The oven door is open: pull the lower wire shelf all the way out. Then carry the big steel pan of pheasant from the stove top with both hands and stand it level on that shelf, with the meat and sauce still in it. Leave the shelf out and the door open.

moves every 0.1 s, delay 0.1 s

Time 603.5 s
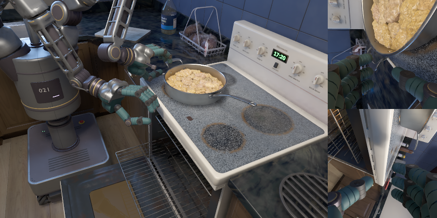C536 R487653463589528465536408518044t500462731i537535734m500535734r463535734e362527495 L503636552564545562467589469041t500536732i537467735m500467735r463467735e464516574

L519496522t500494498i500503499m500503499r500503499
L521496524499501500500t500499500i500501500m500501500r500501500
L522497523
L521497522t500501501e502497518
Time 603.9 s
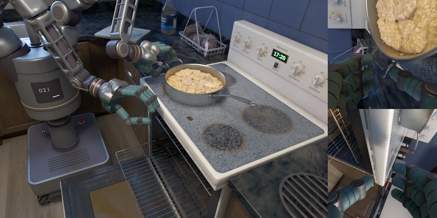C536 R487653463589528465536408518044t500462731i537535734m500535734r463535734e361527495 L511635561564546562467589469033t500532731i537470734m500470734r463470734e463512582

L521498522e503499517
R499498500 L517498519
L512498514
L505497506
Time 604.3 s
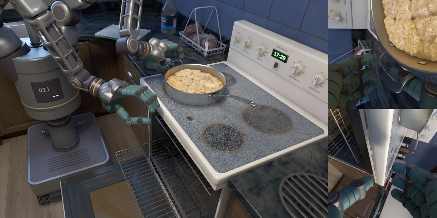C536 R487653463589528465536408518044t500462731i537535734m500535734r463535734e362527495 L520636569564546561467589469035t500533732i537470735m500470735r463470735e463510588

hold
hold
hold
Lt500497500i500503500m500503500r500503500
